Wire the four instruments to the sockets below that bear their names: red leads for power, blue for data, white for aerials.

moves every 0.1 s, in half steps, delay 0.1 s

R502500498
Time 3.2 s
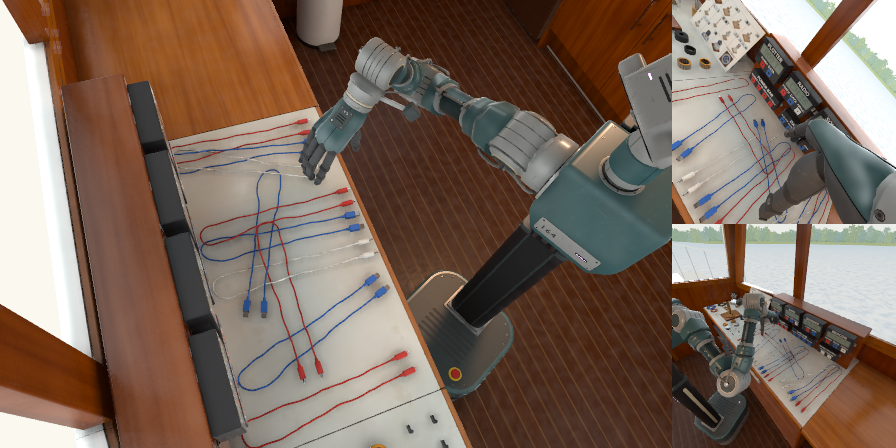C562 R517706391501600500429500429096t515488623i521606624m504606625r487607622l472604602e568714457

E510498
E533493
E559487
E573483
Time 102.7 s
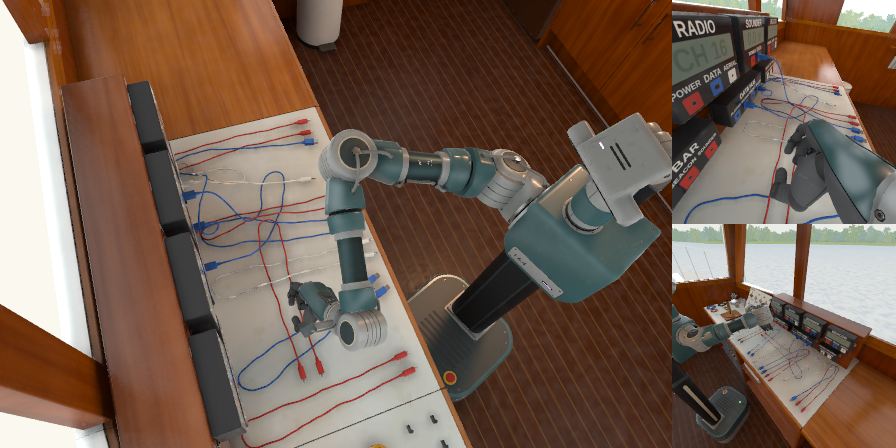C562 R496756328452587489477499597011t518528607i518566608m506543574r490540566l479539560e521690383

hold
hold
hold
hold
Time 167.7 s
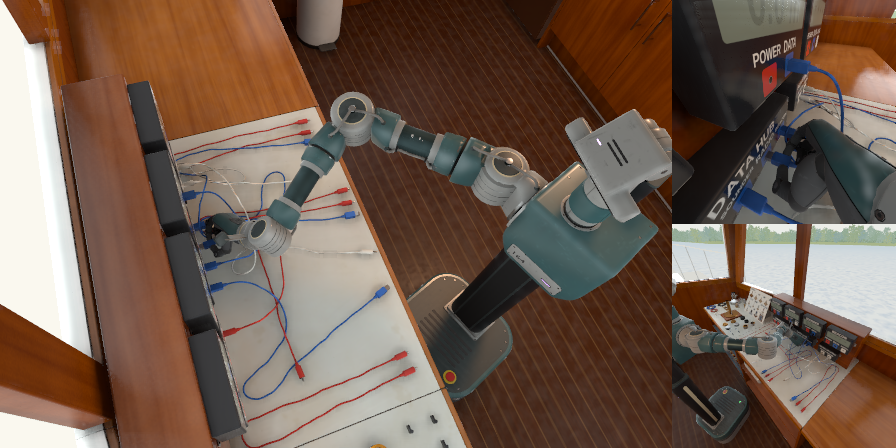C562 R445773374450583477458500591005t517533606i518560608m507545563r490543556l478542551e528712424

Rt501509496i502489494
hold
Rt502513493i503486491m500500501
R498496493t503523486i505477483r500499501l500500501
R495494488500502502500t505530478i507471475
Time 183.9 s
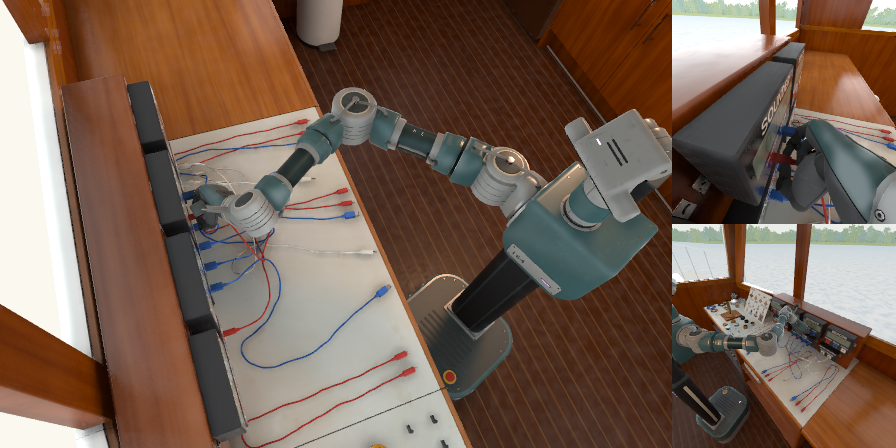C562 R441744377448584483470501596002t515537605i518562608m506545563r490543557l478541551e527707423

R518498511504494491500t500498500i500503500
R524498512505492487500t500492502i499506500m500499504r500499502l500500502
R524500512505492487500t501491502i499503499m500499506r500497504l500499503
R516500508504494491500t502493501i500501499m500500507r500498506l501498506
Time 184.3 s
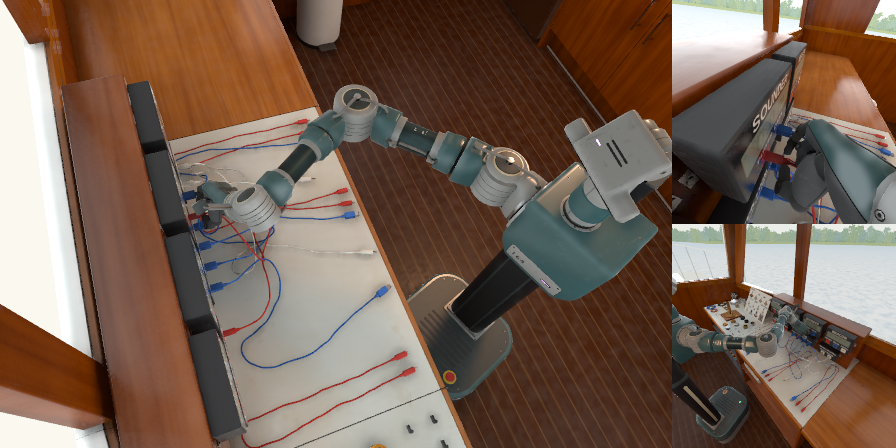C562 R444745379454587484467500594009t515532606i517567608m506544565r490542557l478541552e528707425

Rt502498500m500500506r500499504
R505498497i500499500m500500505l500500503
Rt501501500m500499504r500500502l500500502
Rr500500502l500500502
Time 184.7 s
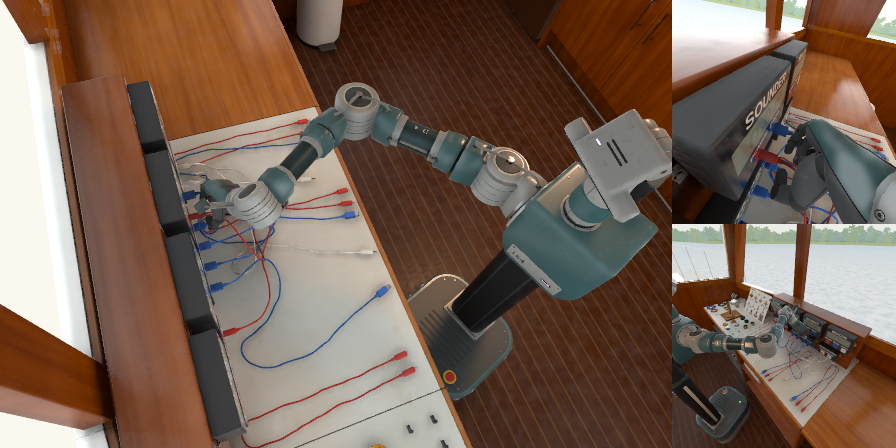C562 R446745380457589484465500594013t517527606i517566608m506544572r490541562l478540557e528707426

hold
R504496501r500500502
R513486505l500500501
R526474513
R552462532498504499500r500500501
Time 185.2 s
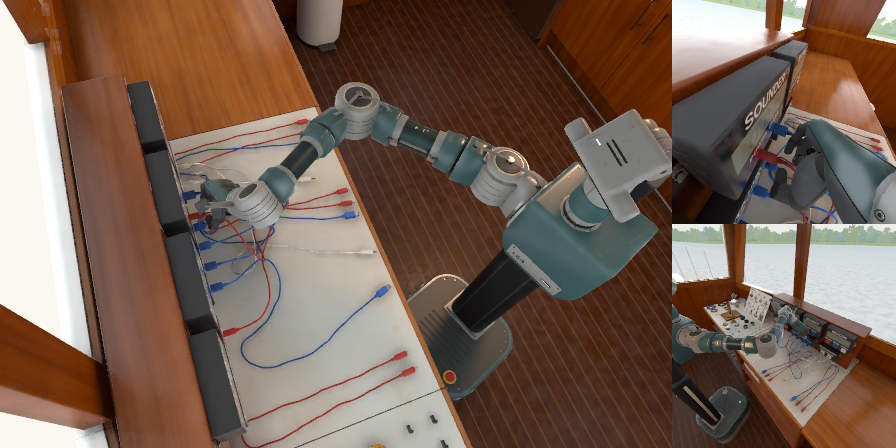C562 R446744380457589484465500594012t517528606i517566608m506543574r490540565l478539559e529707427

R571458551495510497500
R579468564484534490500
R574488565473556483500
R555502551472564480500
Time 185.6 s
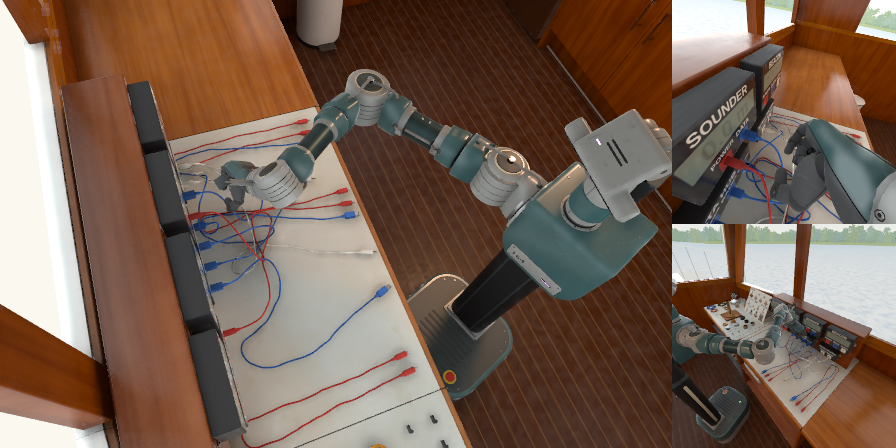C562 R459737389458589484475505597012t518528606i517566608m506543574r490540566l478539559e535706436

R539508539477560484500
R529508530483556485500
R526508525487552488500
R523506522488548491500e504464499
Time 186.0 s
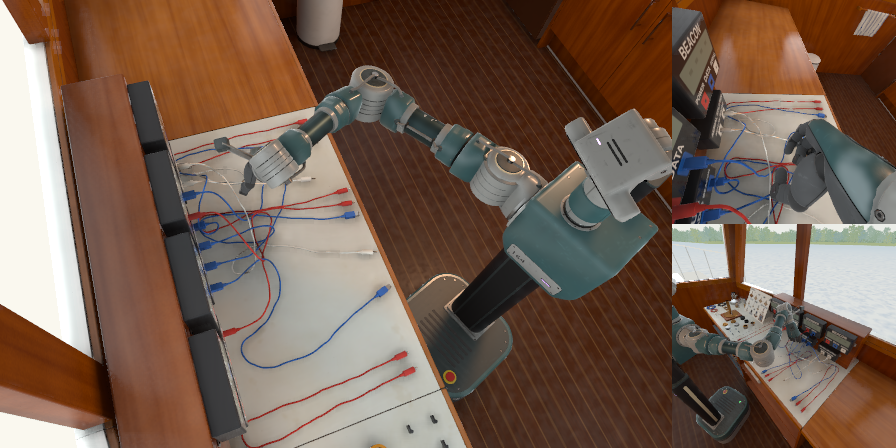C562 R468738398462591485518523596012t518528606i517566608m506543574r490540566l478539559e536706438

R523504522490546491500e506458502
R523506524492548490500e504462499
R524512527493562488500e498468491
R529518532491578485500e498470491
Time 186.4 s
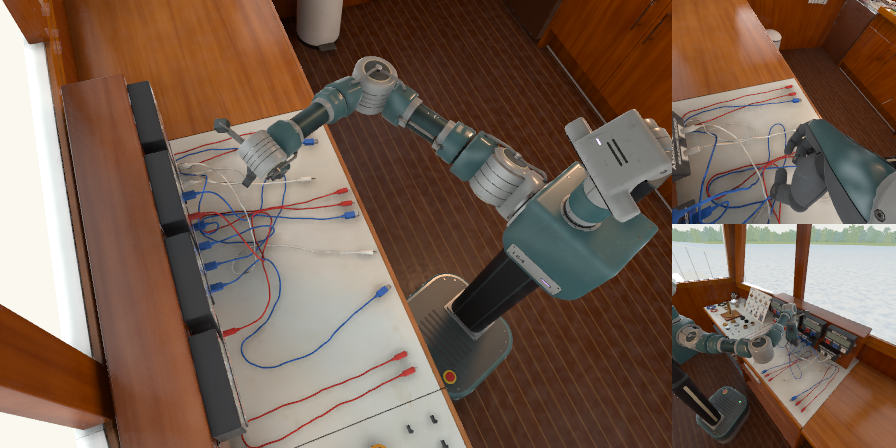C562 R472741403464593491551527582012t518528606i517566608m506543574r490540566l478539559e537698438

R530522537494590484500e497474489
R530522537496592484500e496484491
R528524534500592484500e491492487
R526526534505592483500e492502490
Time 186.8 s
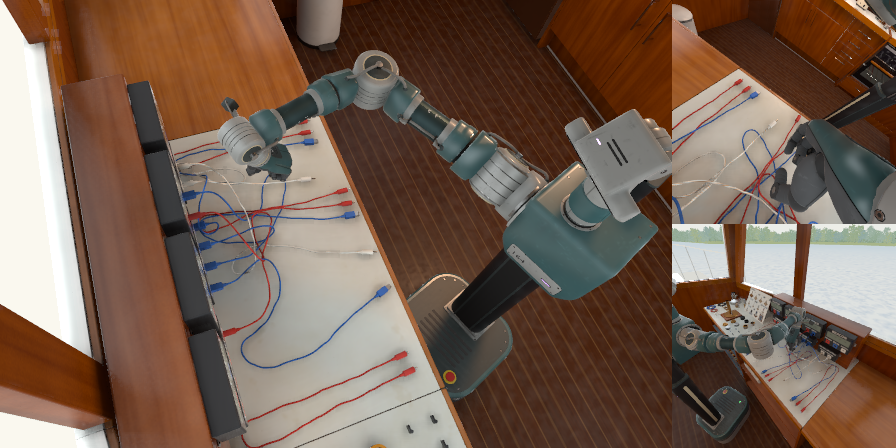C562 R478745410474596505590522536012t518528606i517566608m506543574r490540566l478539559e536693437

R526530534507592479500e490508489
R526534534510592478500e492514492
R524536533512592478500e493524496
R524538535512590476500e492532498
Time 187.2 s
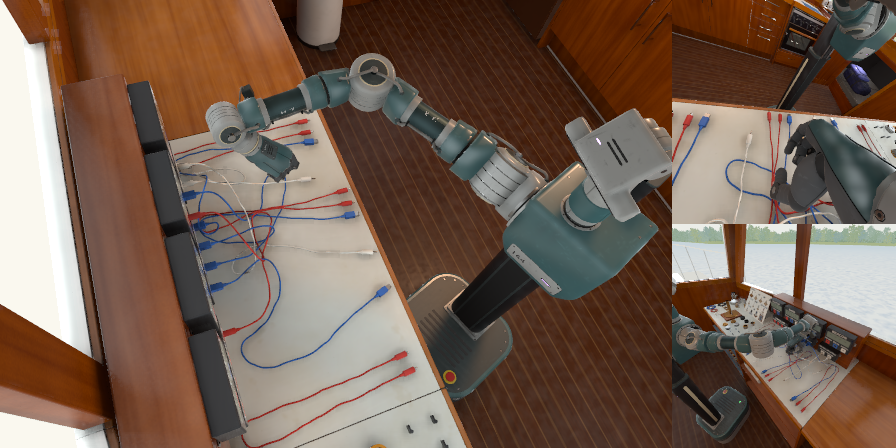C562 R483752418498598520596508473012t518528606i517566608m506543574r490540566l478539559e535694435

R523542537513588474500e497544503
R523546539513588472500e500548506
R524554541511586472500e502546509
R524560541511580472500e502542507
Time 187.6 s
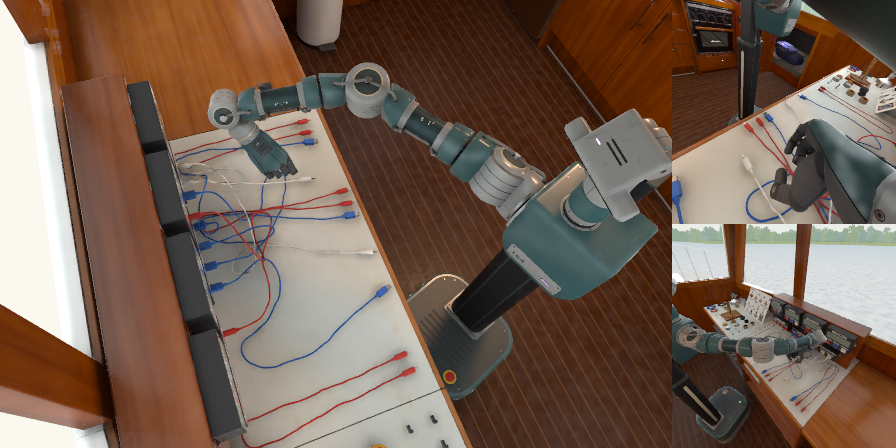C562 R489760425530593520561497421012t518528606i517566608m506543574r490540566l478539559e535703437

R524562535508562477500
R520560526506542485500
R515548514504522493500
R511534505
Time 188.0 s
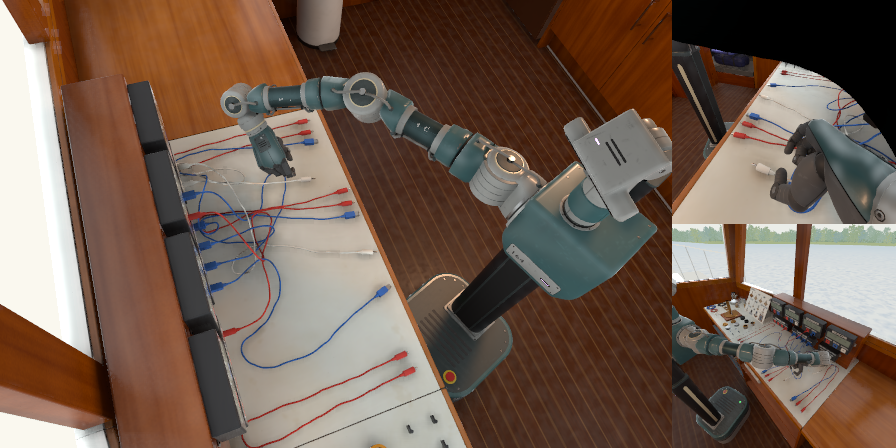C562 R493773433552585506519496402012t518528606i517566608m506543574r490540566l478539559e536710438

R508518500
R506506500
R506500500
hold
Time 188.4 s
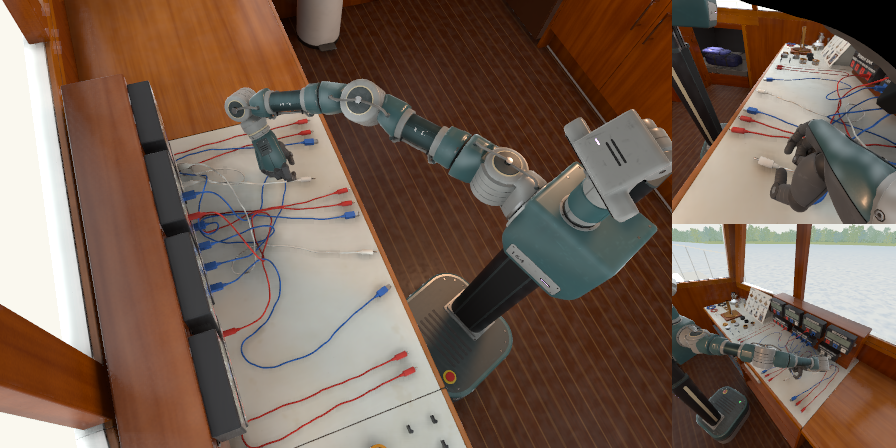C562 R494778434553585505515497401012t518528606i517566608m506543574r490540566l478539559e535712437

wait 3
R507496498
hold
R509496498
hold
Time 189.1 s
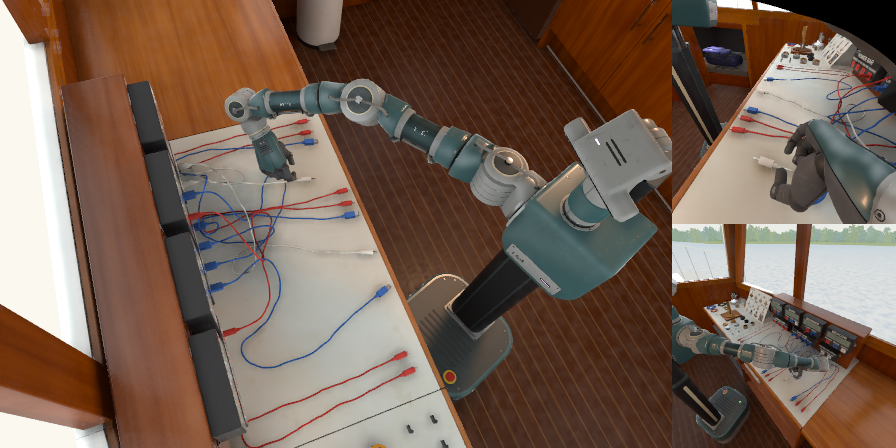C562 R494778434553585505516497401012t518528606i517566608m506543574r490540566l478539559e535712437

R507496498
hold
R514500495
R535510493500502500500
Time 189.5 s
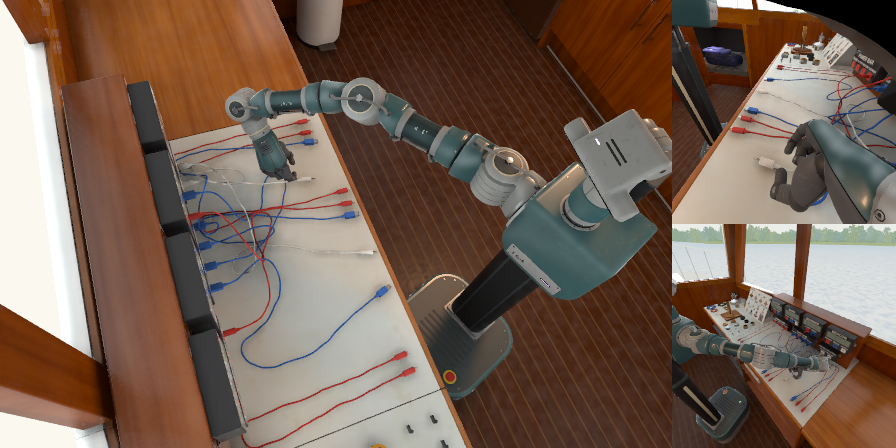C562 R494778433553585505516497401012t518528606i517566608m506543574r490540566l478539559e535712438

R548520490
R539530494
R519536497500502500500
R509534498
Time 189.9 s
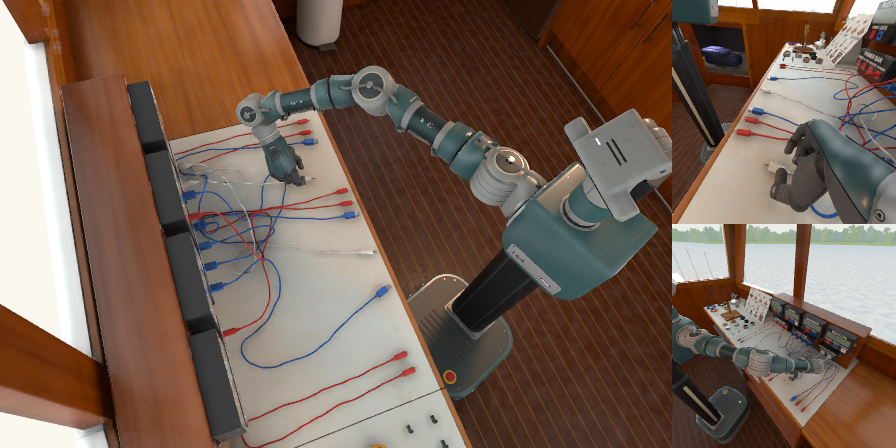C562 R501782432553585505515496401012t518528606i517566608m506543574r490540566l478539559e541711445

R505528497
R504520499
R504512499
R504504499
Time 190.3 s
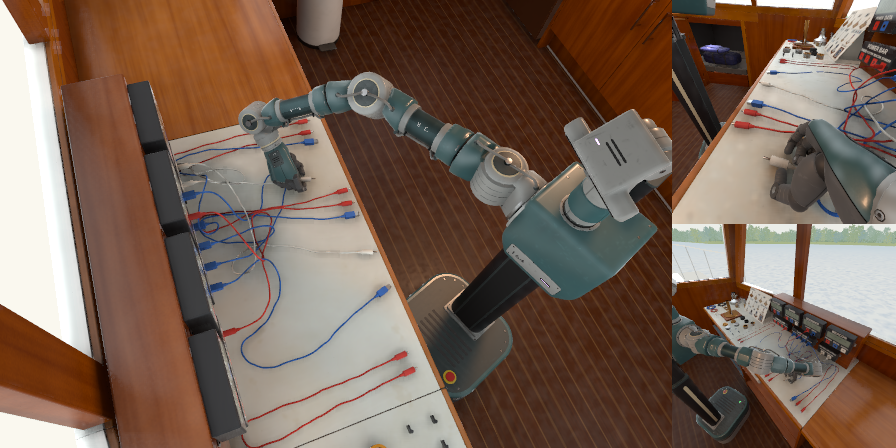C562 R501788432553585505514497401012t518528606i517566608m506543574r490540566l478539559e539712442

hold
Rl501500500
hold
hold
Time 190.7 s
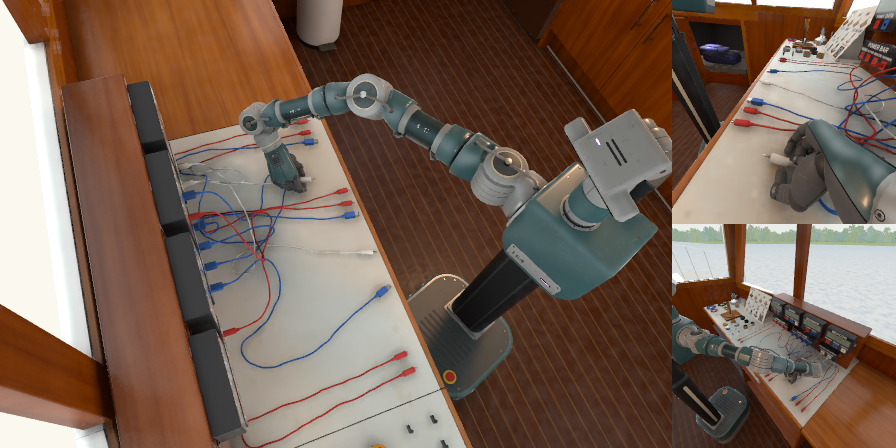C562 R501789432553585505514497401012t518528606i517566608m506543574r490540566l478539559e539713442

Rl500499500
R504498499
hold
Rr499500500
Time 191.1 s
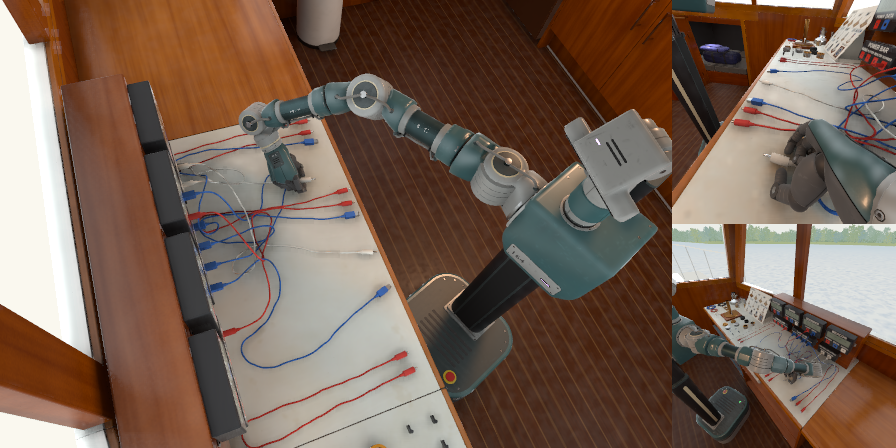C562 R501789432553585505514497401011t518528606i517566608m506543574r490540566l479539559e539713442

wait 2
Rt500504500i501495500
R505498497t500505500
Ri501495500r501500500
R505500497i500495500
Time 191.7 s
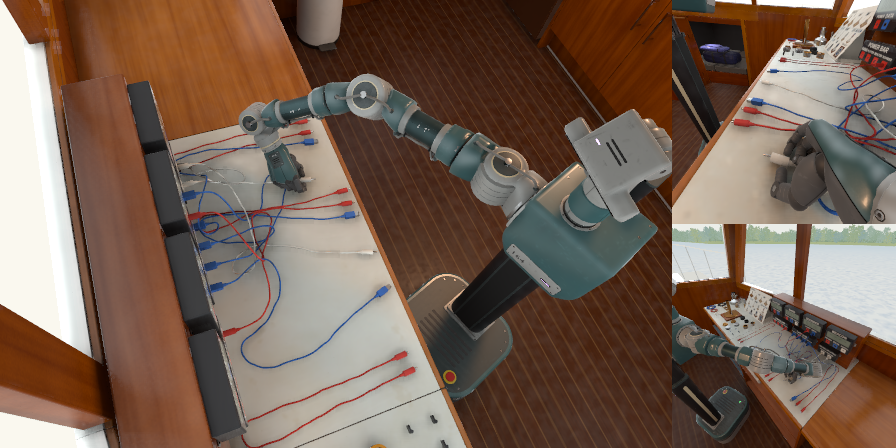C562 R501789432553585505514497401007t518531606i518563608m506543574r489540566l479539559e539713442

Ri500495500l500501500
R505498497t500501500i500495500
R505496497t500500499i501497498
R504494499t500506497i501493496m500501498r500500498l500500498
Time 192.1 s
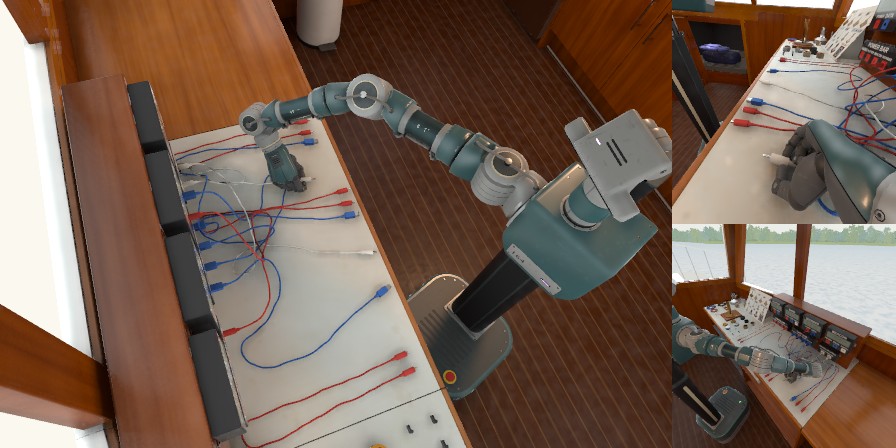C562 R501789432553585505514497401003t518533607i518559609m506543574r490540566l479539559e539713442

R504486499t501510495i502490494m500500497r500500497
R504474499t501506498i501494498m500500497l501500497
R500458500t501504498i501495498m500500497r500500497
R495444505499498504500m500500497r500500497l501501498
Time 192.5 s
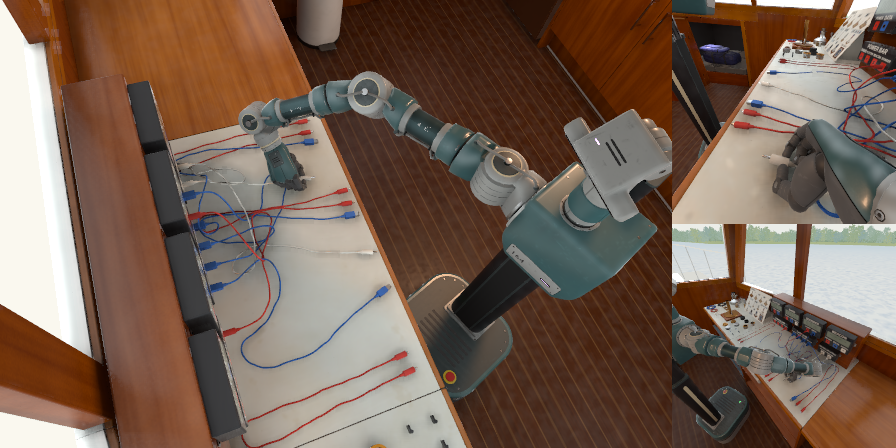C562 R501787432553585505514497401002t518533606i519557607m506543571r491540563l479539557e540712443

R479424511497480518500m500500497l501501498
R464410518495460536500t500504498m500500497r499500497l500500498
R460414521493442550500t500505498m500500497l500500498
R462428521494430554500t500506497i501494497m500500497r500501497l500500498
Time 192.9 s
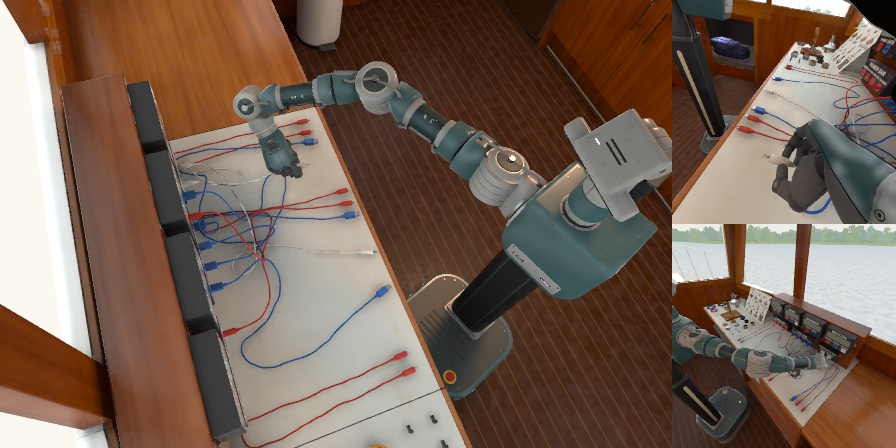C562 R496773434541591509528497404002t518534606i519557608m506543567r490540560l479540555e543709447

R464444520498424555500t500507496i501493496m500500497l500501498
R464452520499422551500t501508496i502492496m500501498r500501498
R463458522502418548500t501507496m500501498r499501498l500501499
R463462522504416547500t501504498i501495498l500501499
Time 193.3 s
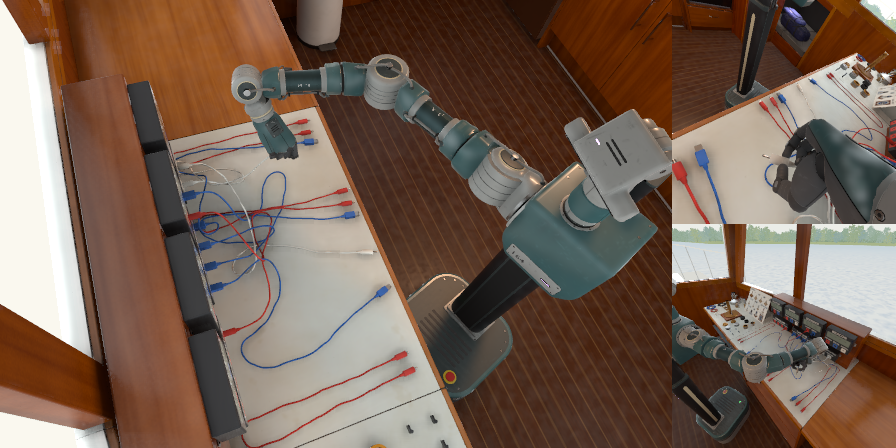C562 R486761439496599516570514430001t518534606i519557608m506544564r490541558l479541552e547709451

R462466519507414543500t501505497i500494497m500501499r500501499
R462470521510414540500t500504498i499495497r500502499
R458472520513412536500
R458474520518412534500
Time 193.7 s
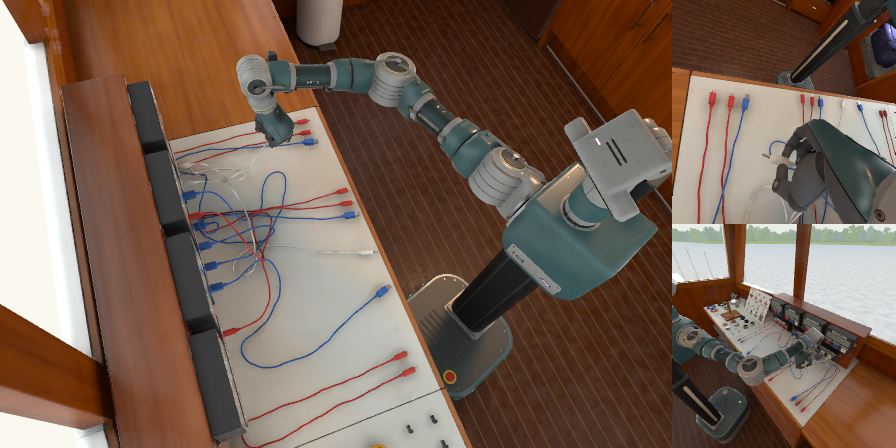C562 R476754443458590506589543482002t518534606i519557608m506545563r490542556l478542551e551710454

R454474519524410529500i501494497
R452476519526410525500t500506497i501493497
R450476518531412523500t501507496i502492496
R447478515536414522500t501508496i502491495
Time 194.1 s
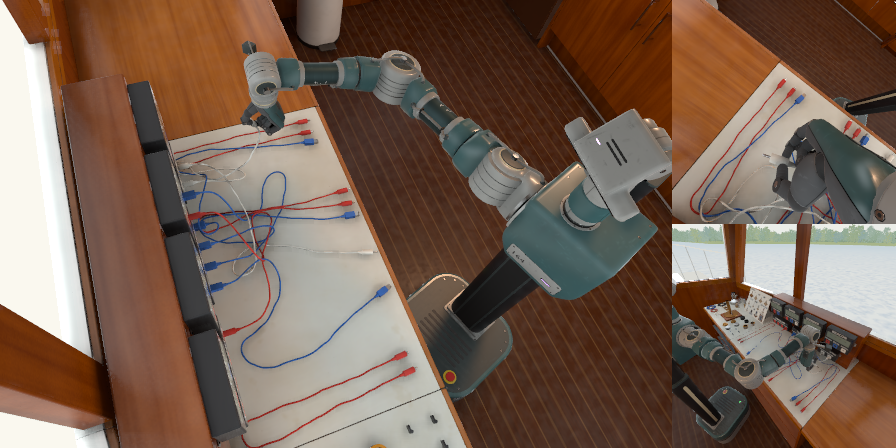C562 R465749446442580486570558542002t518534606i518557608m506545562r490543556l478542551e554710456

R443478514541416519500t501509495
R439480513545418516500t501510495i502489494
R432482509552420513500
R424486505555424512500
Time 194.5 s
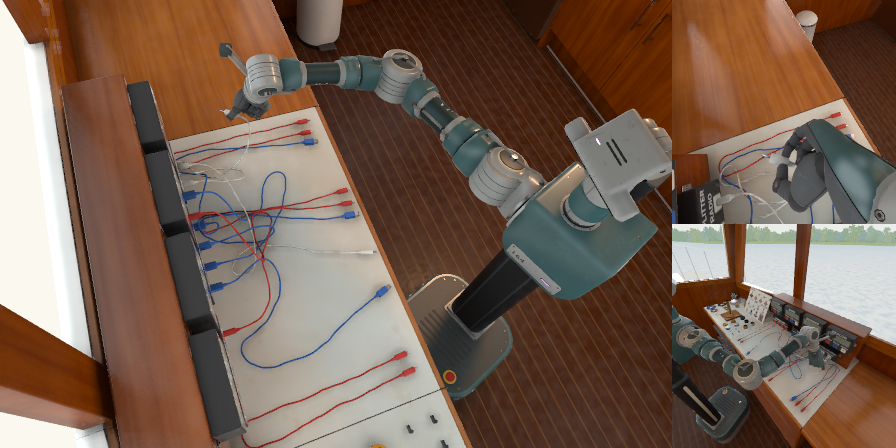C562 R453744449444578473523546586002t518534606i520557608m506545562r490543556l478542551e554710457

R416492499555432510500
R410498495552442507500
R416504489538460506500
R429510486520480503500t503511494e446488445
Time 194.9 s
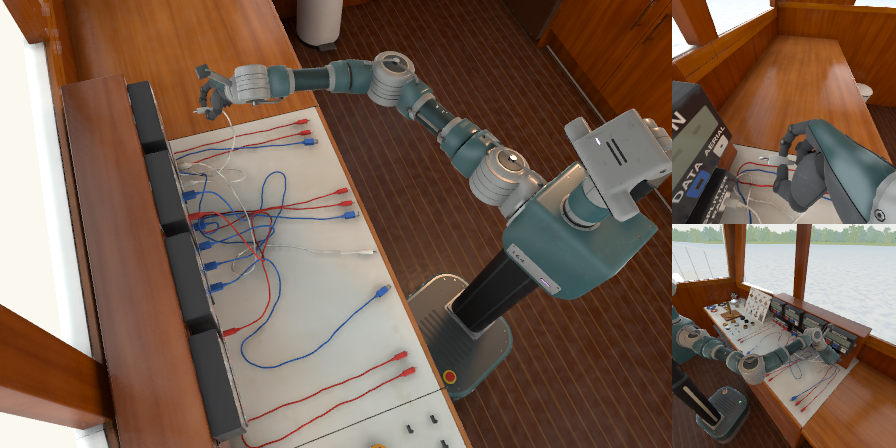C562 R436743450451584478474510596002t517534607i524556608m506545562r490543556l478542551e548708452

R452512487508494502500e457488452
R470510490
R489506495t504509495i497491495
R497502497t503506496i496494496
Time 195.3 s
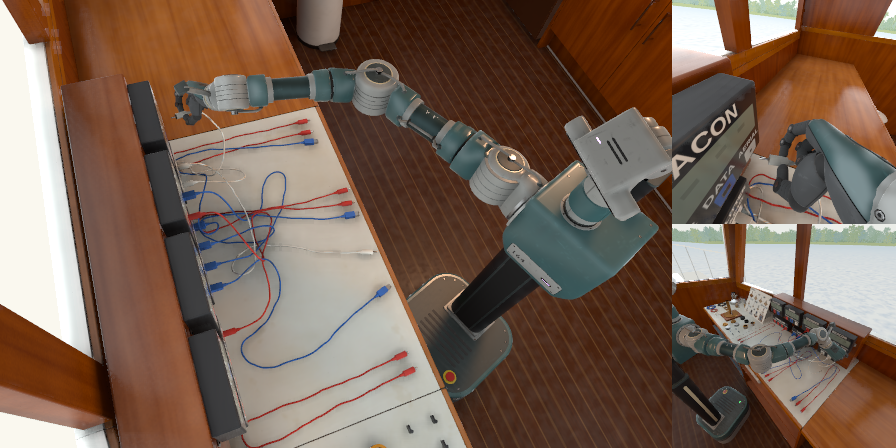C562 R424745448452586482465500594002t517534607i524556608m506545562r490543556l478542551e540706443

Rt503505497i497495497
Ri499496497
Ri500496498
Rt500504498
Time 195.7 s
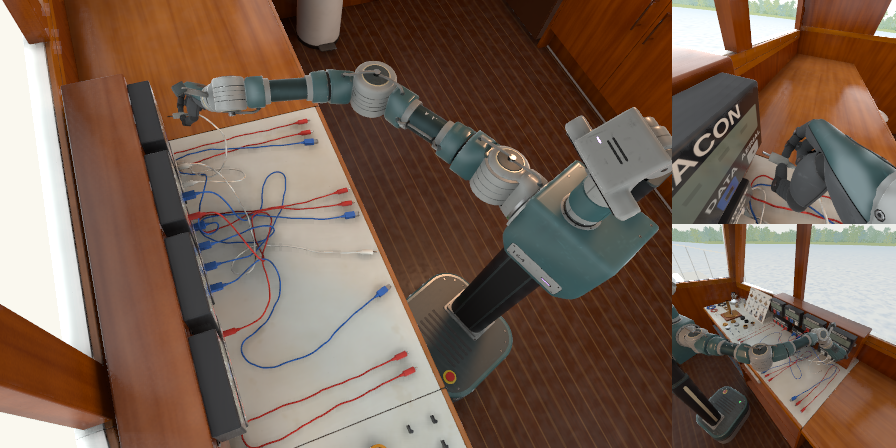C562 R423745448452586482466500594002t520534606i519557608m506545562r490543556l478542551e539706442

hold
hold
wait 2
R505500497
hold
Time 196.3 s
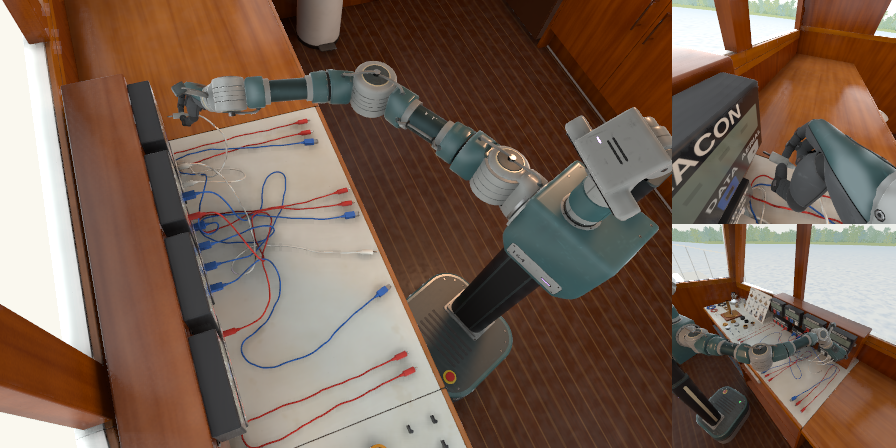C562 R423745448452586482466500594002t520534606i518557608m506545562r490543556l478542551e539706442

hold
hold
R497494495503490497500
R490492491504482493500
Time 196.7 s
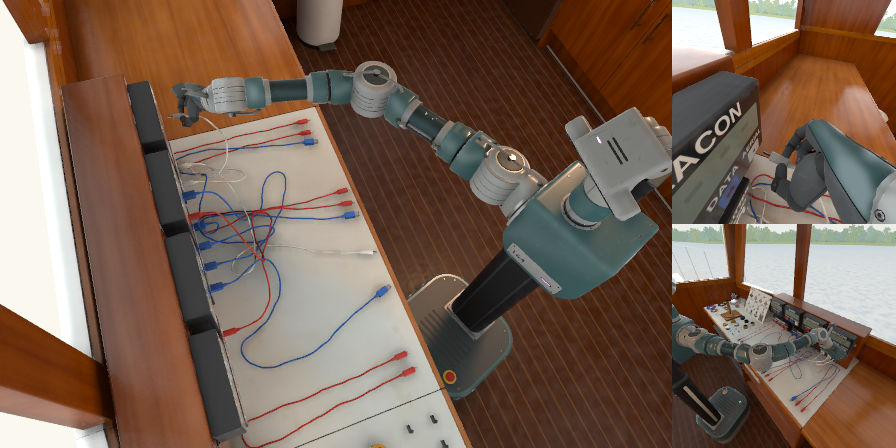C562 R423746448452586482466500594002t520534606i518557608m506545562r490543556l478542551e539706442

R488494491501484494500
R493496494
R497498497
R497498497
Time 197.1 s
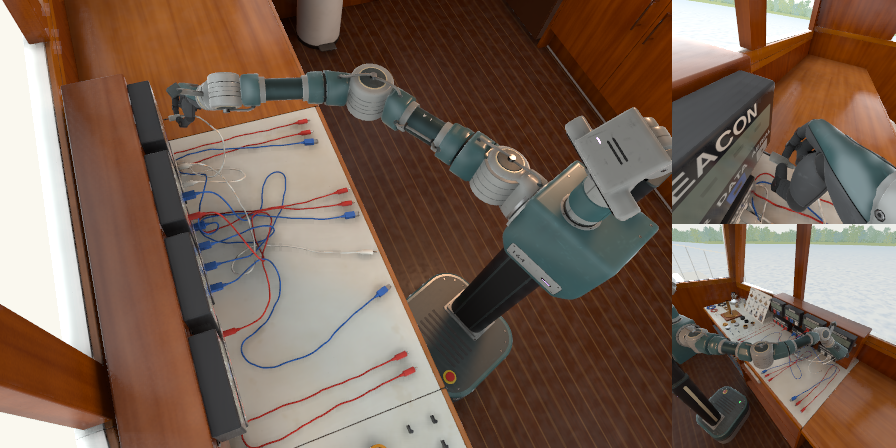C562 R421745447457588479457500590002t520534606i518557608m506545562r490543556l478542551e537706439

R497498497
R499498496
R501498496
Rt499504498i501494497
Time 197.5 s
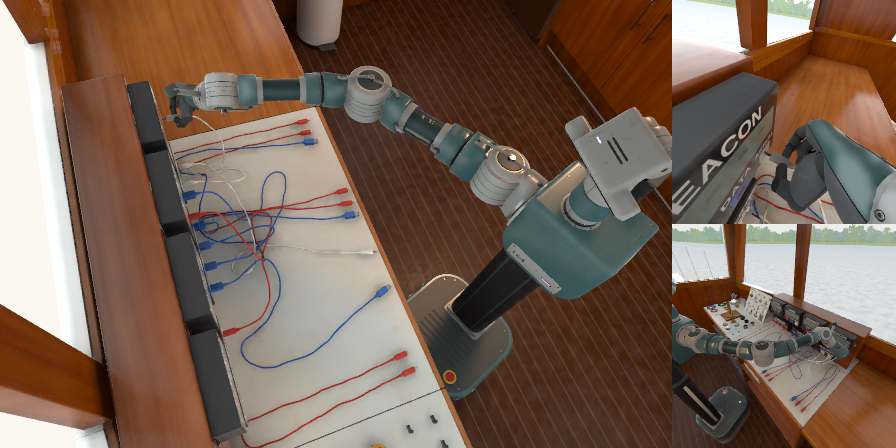C562 R419745446456588479457500590002t519534606i518557608m506545562r490543556l478542551e535705438

Rt499505497i501493496
R503498497t500507497i502492495
Ri502491495
Rt500509496i502490494
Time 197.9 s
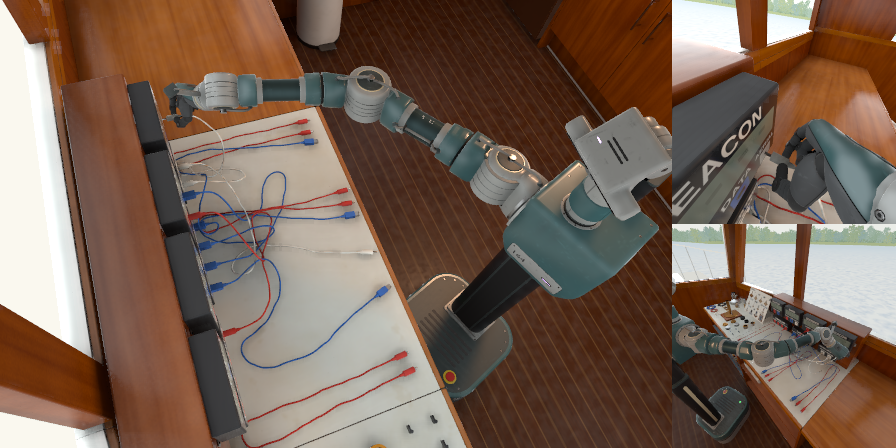C562 R419745446456587479457500590002t519534606i518557608m506545562r490543556l478542551e535706437

Rt501513493i503486491m500500501r500500501
R500494494t502523485i505478483m500500502r500499501l500500501
R496492491t504530477i507472474m500500501
R493492486i508472474
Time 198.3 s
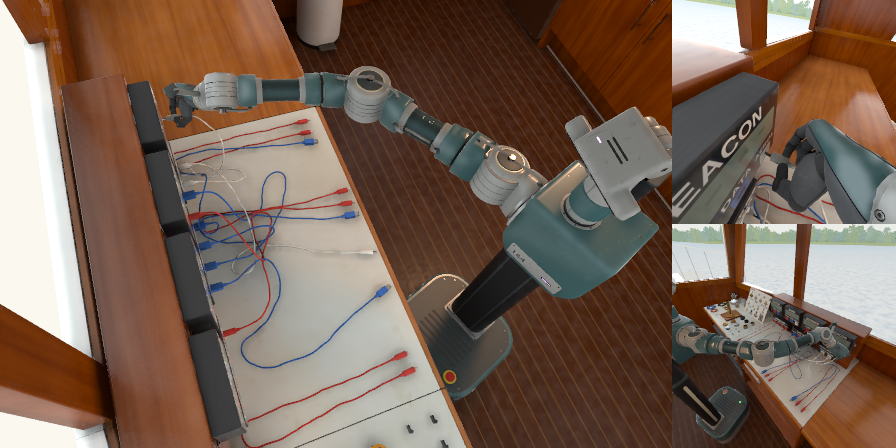C562 R419745447456588479458500591002t518535606i518557608m506545563r490543556l478542551e535705437

R492494483500502502500t505531476i508470473m500500499r500501499l500500499
R490494481499506504500t505529477
R490496481499506504500i508468472
R489496479499504504500
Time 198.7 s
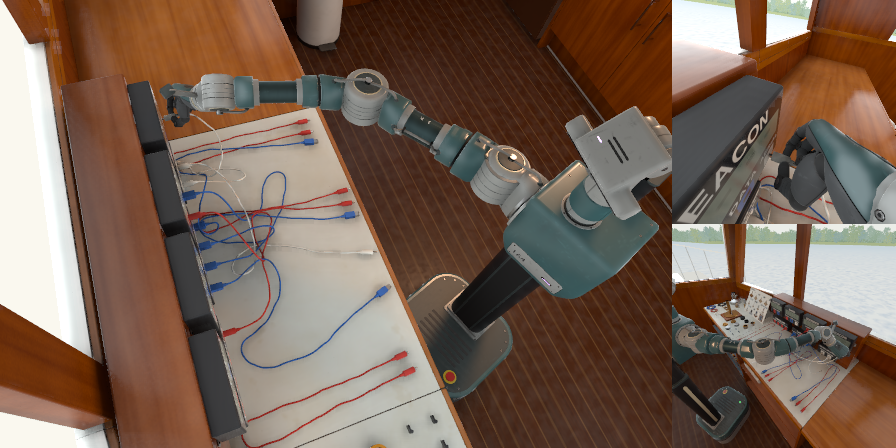C562 R418745446456587480460500592000t517538605i518560608m506545563r490543556l478542551e533705435

R487496478499504504500
hold
R490496481
hold
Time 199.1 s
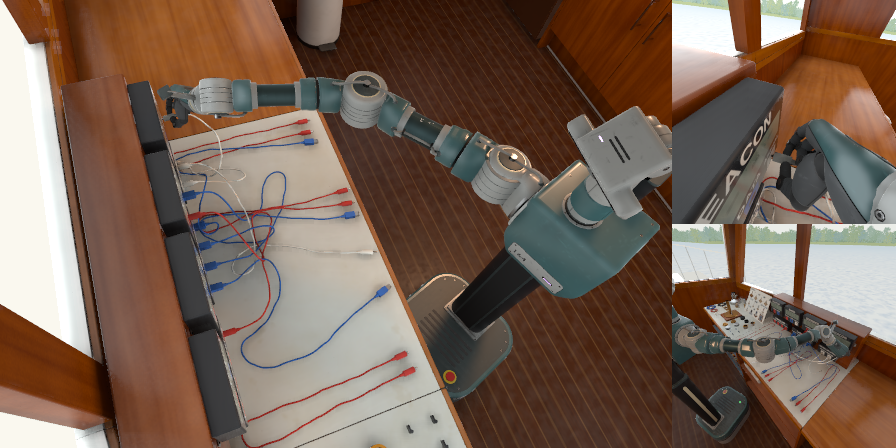C562 R417744445453586482464500593000t515538605i518560608m506545563r490543556l478542551e532705433

hold
hold
hold
R501498494500498500500t505522484i506473481
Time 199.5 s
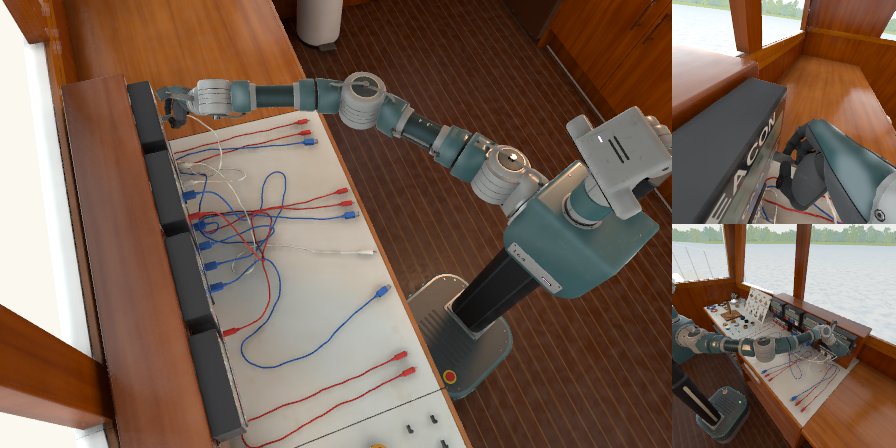C562 R416744444453586482464500593000t516539605i518561608m506545563r490543556l478542551e532705432

R505498503t502508495i502489495
R505498505t500499500i500500501
R505498503t500499500i500502500
R510500503501500498500t500499500i500503500
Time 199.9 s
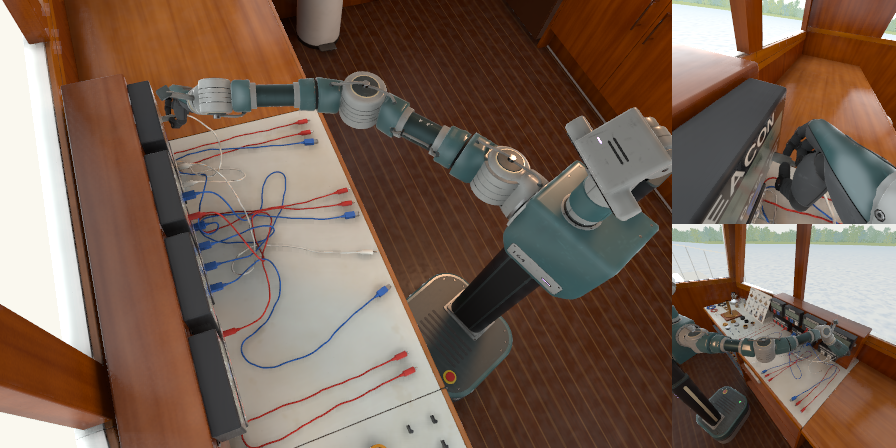C562 R416744445453586482463500593001t516537605i518561609m506545563r490543556l478542551e532705433

R517502506503502495500t500498500i500503500
R524502510504504493500t500493501i499505499m500499502r500499501l500499501
R528500511502504492500t500491500m500499505r500500503
R521498507t501493501i500502499m500498507r500499504l501498505
